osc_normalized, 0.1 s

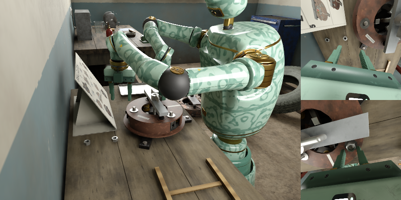R 353 -76 111, 1 0 -100, 18 -98 0, 34. L 548 103 197, 0 0 -100, -98 18 1, 56. Base. Camera 529 916 582, -11 -89 -44, -99 11 2

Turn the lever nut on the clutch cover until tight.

[0.049, -0.016, 0.002, 0.000, 0.000, 0.000, 0.38, 0.000, 0.000, 0.000, 0.000, 0.000, 0.000, -0.01, -0.001, 0.001, 0.001]
